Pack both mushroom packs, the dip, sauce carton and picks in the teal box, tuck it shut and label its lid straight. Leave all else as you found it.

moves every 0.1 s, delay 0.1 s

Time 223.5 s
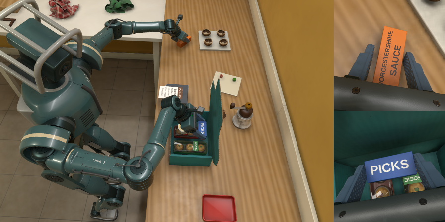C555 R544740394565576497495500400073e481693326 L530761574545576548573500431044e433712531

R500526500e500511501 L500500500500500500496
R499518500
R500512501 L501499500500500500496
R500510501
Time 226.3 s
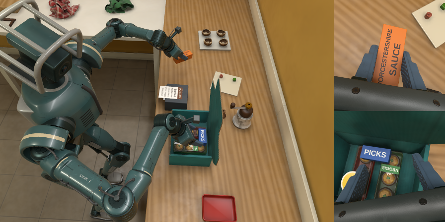C555 R531727377559577526542499409070e465687296 L524731493560575528541500409036e441712528

R487494477499482501500 L496499444500507500500
R487494476499482501496 L496498445500508500500
R487494476500481501500 L496498445500508500500e532504477
R486495476500481501496 L495498444500508500500e532492479
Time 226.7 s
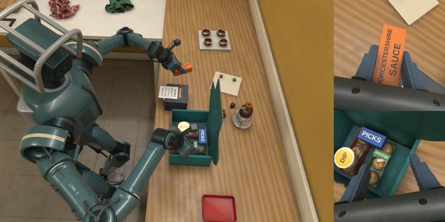C555 R526725366549578539565498424062e454688285 L522731469563575521531500405036e455718518

R487495476499482501500 L495497444500508500500e533485478
R489495476498482501496 L495498444500508500500e533481476
R493495476499481501500 L496498444500508500500e532479474
R499495475499481501496 L496497444500508500500e531475471
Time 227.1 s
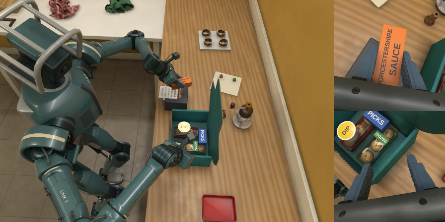C555 R521722356535579550583498444054e447690279 L520730446565575514520500402036e469710507

R505495475499481501500 L495498444500508500500e529475468
R513494475499481501496 L495498445500508500500e526477465
R521494475499482501500 L495498445499508500500e523481462
R530495474499483500496 L495498446499507500500e520487460
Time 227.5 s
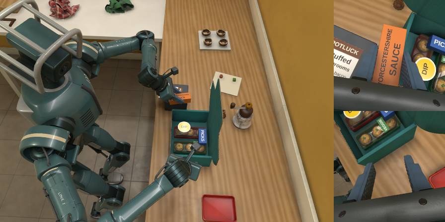C555 R526720345519580556595499468046e450690281 L518729422566575506509500400036e480700492

R536496475500483500500 L494499447500507501500e518484459
R537496479500486500496e536497533 L495498453500507500500e513484463
R534497484499489500500 L496498459500506500500e509492467
R530496488498492499497 L496498466499505500500e506497471
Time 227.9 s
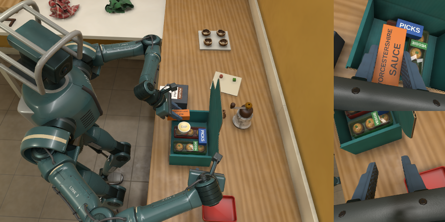C555 R541718336506580560599500489038e464688294 L516729401566575500499500400036e486695475

R523499490498495500500 L497501474500504500500
R515499493499497500500 L499500483500503500500
L499499492
hold
